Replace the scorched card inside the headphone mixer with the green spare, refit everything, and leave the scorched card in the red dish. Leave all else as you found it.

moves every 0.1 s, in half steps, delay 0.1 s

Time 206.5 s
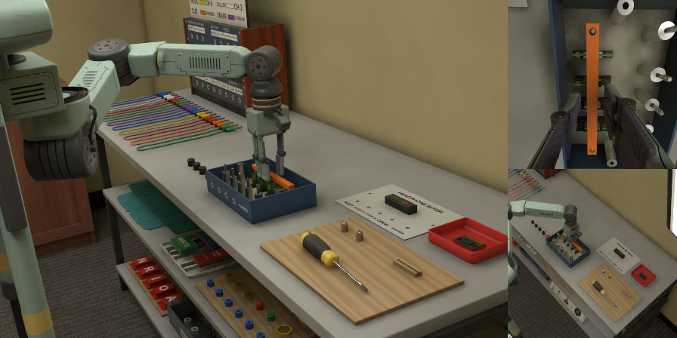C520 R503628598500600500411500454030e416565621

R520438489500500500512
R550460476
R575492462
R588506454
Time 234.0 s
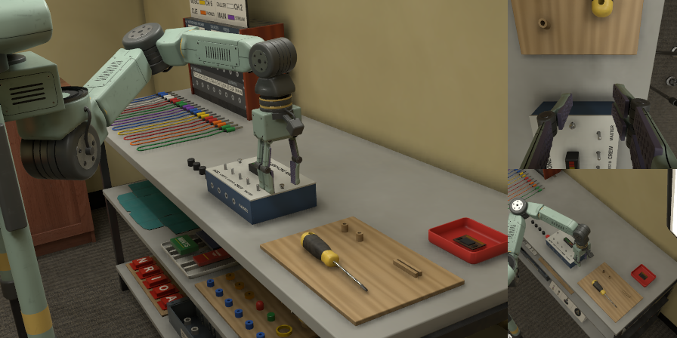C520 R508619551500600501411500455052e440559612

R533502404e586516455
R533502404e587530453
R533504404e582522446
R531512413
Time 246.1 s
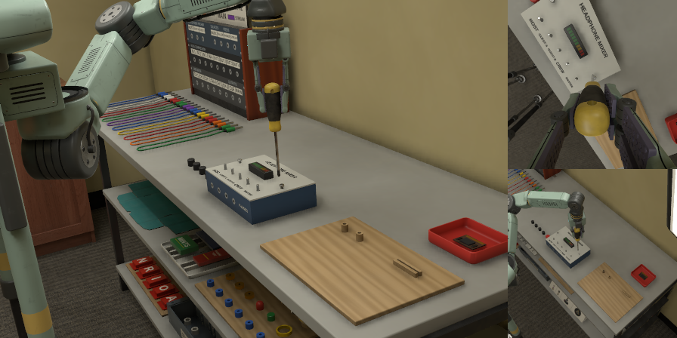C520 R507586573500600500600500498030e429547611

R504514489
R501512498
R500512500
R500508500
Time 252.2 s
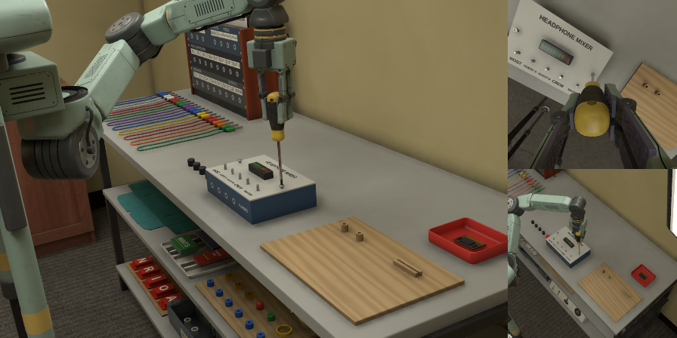C520 R508589571500600501578500437030e431553613

R500504502500618500500e510526508
R500504500500618500500e498500500
R500504502500620500500e496496499
R500504502500618500500e500502500
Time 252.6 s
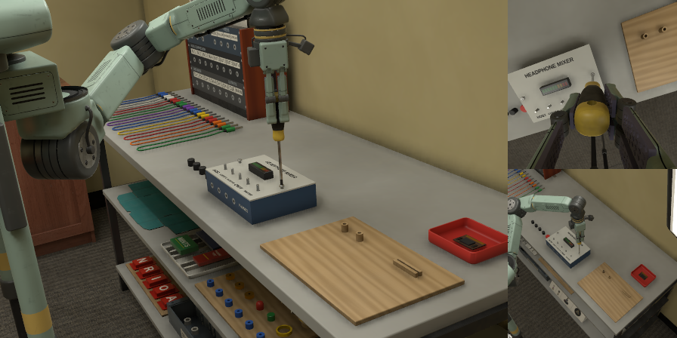C520 R508589572501600500502500400030e433557614

R502504501499616502500e500498500
R502504500500618502500e502504501
R502504500500618500500e500498500
R500504500500618500500e500500500
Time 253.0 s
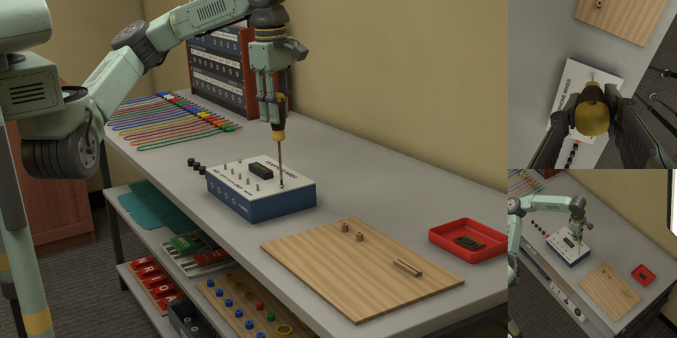C520 R508589572500600500425501434030e434557614

R502504500500618500500e500500500
R502504500500618500500e500496498
R502504500500618500500e502502500
R500504500500618500500e502506501
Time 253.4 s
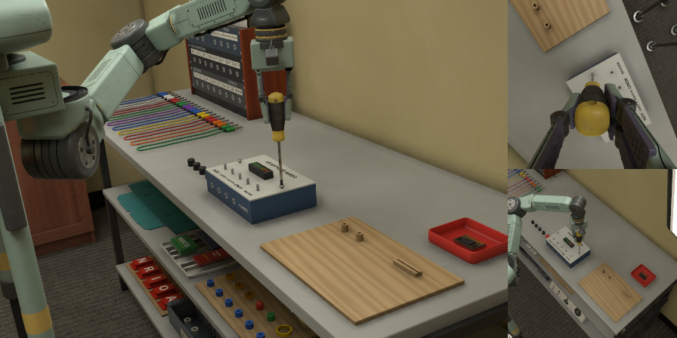C520 R508589572500600500403500526030e434557614

R500504500500618500500e504506501
R500504500500616500500e498496499
R500504500500616500500e502500500
R500504500500618500500e500498500
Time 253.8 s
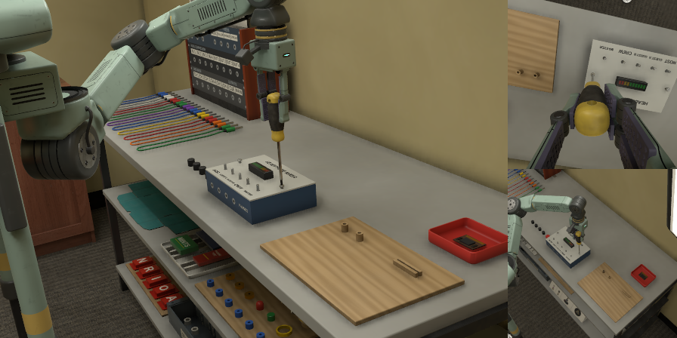C520 R508589572500600500447500585030e434557614

R500504498500618500500
R500504498500608500500e515528505
R500504500500570500500
R500504500500528500500
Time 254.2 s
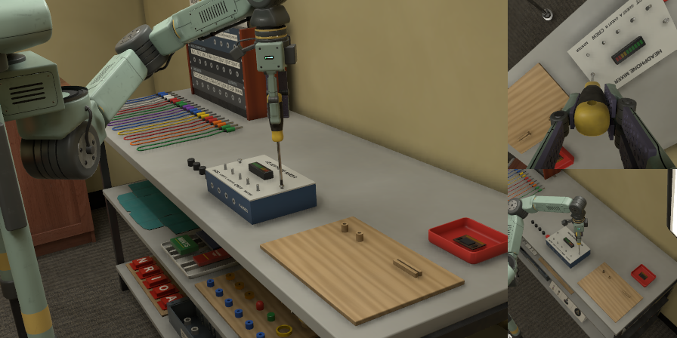C520 R508589571500600500527500596030e436561615

hold
hold
R502500501500496500500
R502494501500482500500
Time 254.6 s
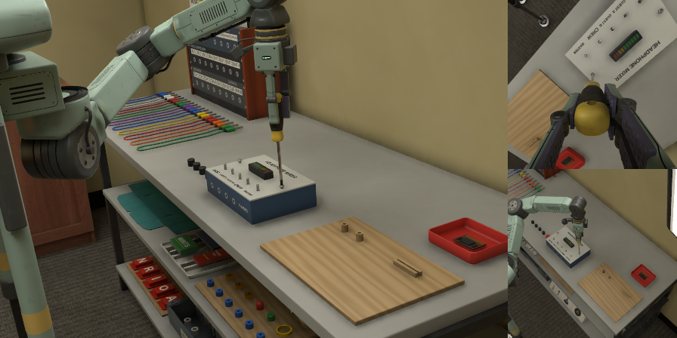C520 R508589571500600500528500596030e436561615

R500494500500444500500
R500496500500408500500
R500498502500390500500
R500498502500386500500e474450486
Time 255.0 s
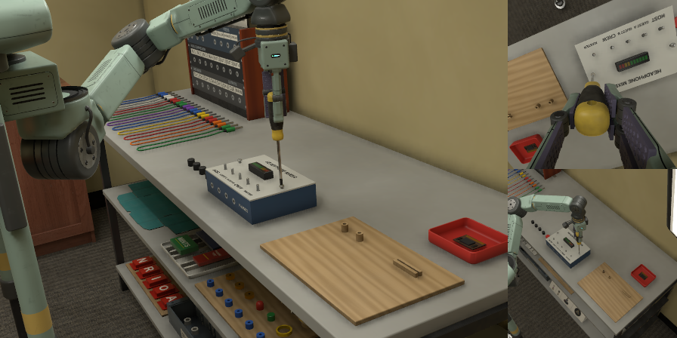C520 R508589571500600500470500595030e433554613

R500500502500384500500
R500498502500384500500e488478493
R500498502500384500500e496498501
R500500500500386500500e496498501
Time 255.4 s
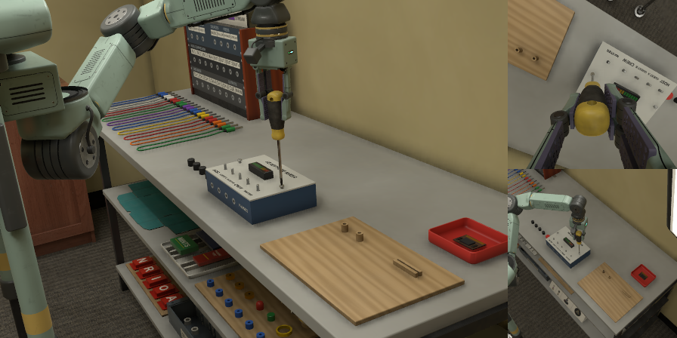C520 R508588572500600500408500539030e430549611

R498500500500386500500e498500500
R498500500500386500500e498502500
R498500500500384500500e498502500
R498500500500386500500e500500500
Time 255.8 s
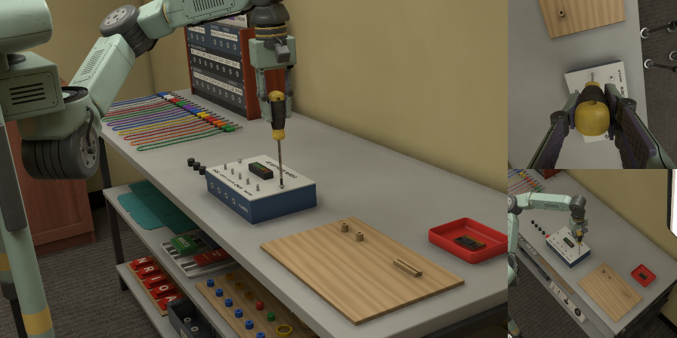C520 R508589572500600500406500466030e429548611

R498500500500384500500e500498500
R498500500500384500500e502502501
R500500500500386502500e500500500
R500500498500384500500e500496498
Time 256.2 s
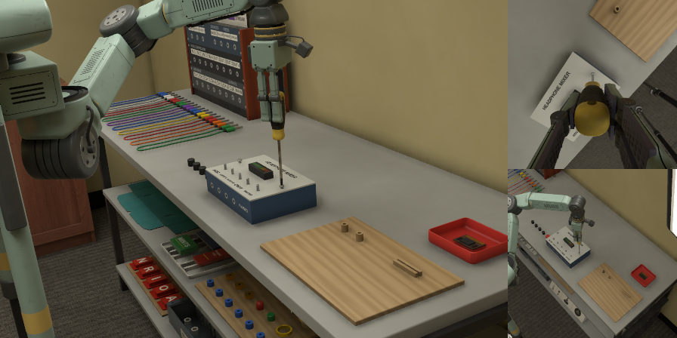C520 R508589572500600500465500406030e429548611

R500498498500386500500e502504501
R498498499500384500500e500500500
R500500500500384500500e500498498
R500500500500386500500e502504501
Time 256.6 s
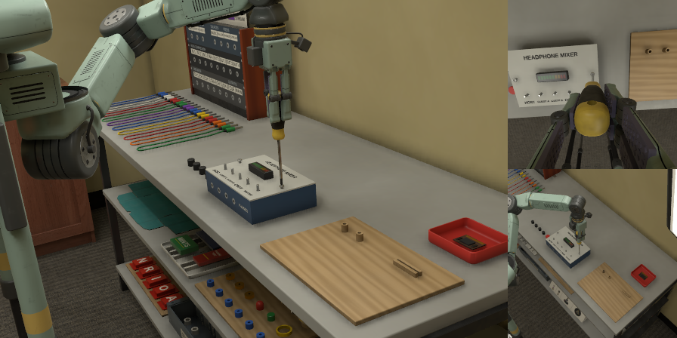C520 R508589572500600500557500418030e429548611

R500500498500386500500e500498498
R500500498500392500500e502500500
R500504498500430502500
R500508500500484500500
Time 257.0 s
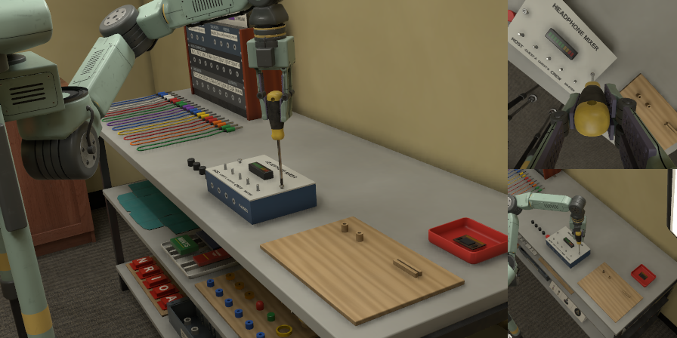C520 R508589571500600500596500473030e429548611

R500508500500544500500
R500504502500592500500
R500504502498614500500
R500504502498616500500
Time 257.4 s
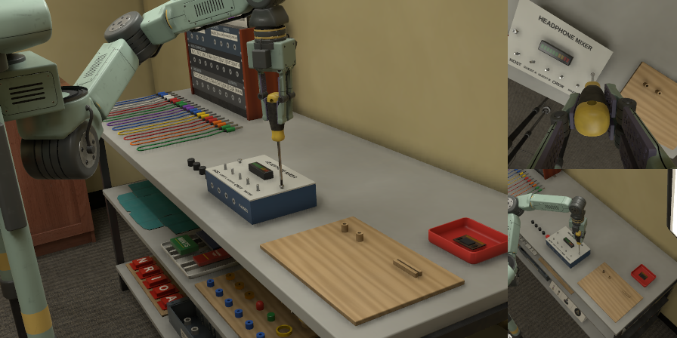C520 R508589572500600500571500429030e432555613

R500504500500618500500e508520506
R500504500500620500500e502508501
R500504502498620500500e496500501
R502504501498620500500e500502500
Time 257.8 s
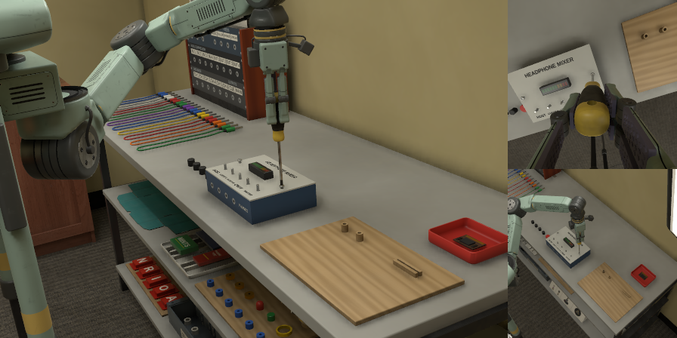C520 R508589572500600500492500400030e433557614

R502504501500618500500e500500500
R502504500500618500500e500498500
R502504500500620500500e502504501
R502504500500618500500e500500500
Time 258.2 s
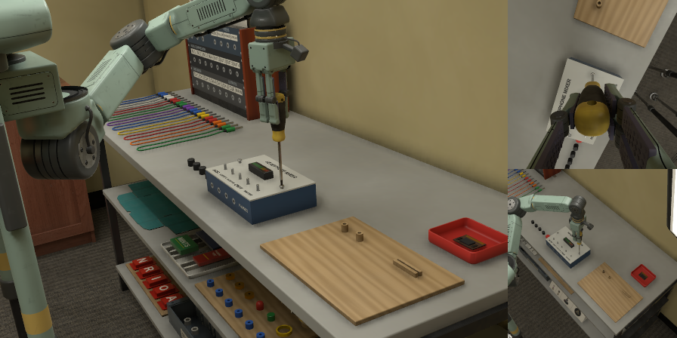C520 R508589572500600500425500434030e433557614

R502504500500620500500e502502500
R502504500500618500500e498498500
R502504500500616500500e504508501
R500504500500618500500e500506502
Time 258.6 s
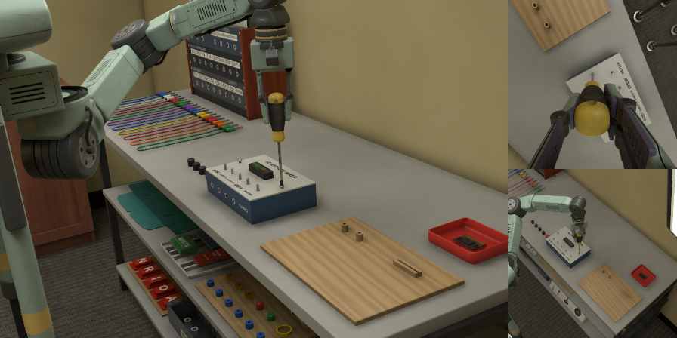C520 R508590572500600500403500526030e434557614

R500504500500618500500e500500500
R500504500500620500500e500500500
R502504500500620500500e500496498
R500504500500620500500e502504501
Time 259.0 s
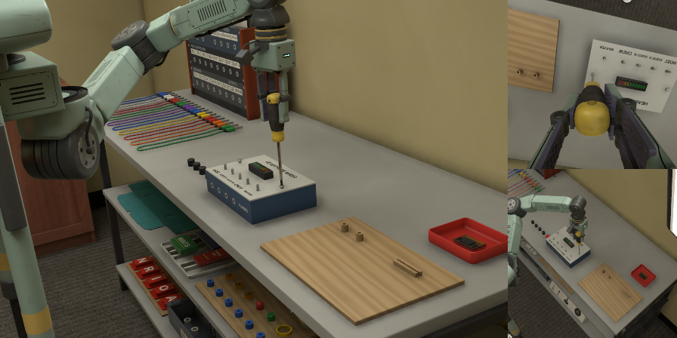C520 R508590571500600500447500585030e434558614

R500504500500618500500e509518504
R500504500500608500500e502506501
R500498500500564500500
R500494500500508500500
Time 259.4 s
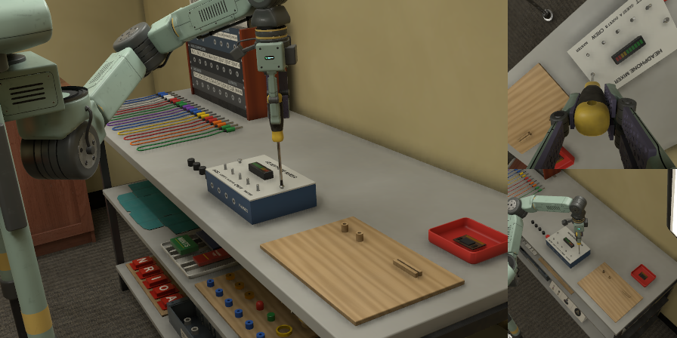C520 R508590571500600500526500597030e434558614

R500494500500450500500
R500496500500406500500
R500498502500390500500
R502498501500388500500
